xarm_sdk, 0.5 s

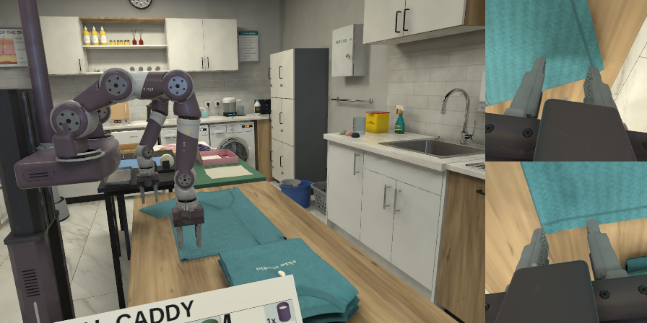R 351 -232 851, -1 0 -100, 100 2 -1, 46. L 238 280 847, 1 0 -100, -100 -1 -1, 46. Base. Camera 251 -1245 1346, 26 94 -22, 96 -28 -4
right.set_servo_cartesian([350.7, -232.2, 850.9, -179.5, 0.0, 90.9])
right.set_gripper_position(415)
left.set_servo_cartesian([237.6, 280.5, 847.4, -179.6, -0.1, -89.7])
left.set_gripper_position(420)
base.move(0.0, 0.0, 0.0)

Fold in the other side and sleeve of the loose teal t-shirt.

right.set_servo_cartesian([342.6, -228.6, 844.2, -179.5, 0.0, 90.9])
left.set_servo_cartesian([223.4, 278.9, 840.1, -179.7, 0.3, -89.7])
